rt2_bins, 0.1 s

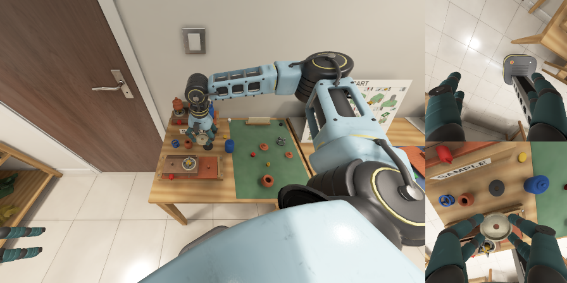R 458 -169 142, 0 -1 -100, -69 -73 0, 38, tips 19 -27 131, 19 27 131, -19 28 131, -19 -27 131. L 292 330 258, 0 0 -100, 0 -100 0, 112, tips 19 66 131, 19 -66 131, -19 -66 131, -19 66 131. Base. Head -28 53. Camera 119 -34 593, 53 -29 -80, -47 -88 0

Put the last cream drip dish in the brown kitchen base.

0 126 147 128 128 128 136 202 128 128 128 128 128 128 128 128 128 128 128 128 128 128 128 128 128 128 0 128 128 128 128 128 128 128 128 128 128 128 128 128 128 128 128 128
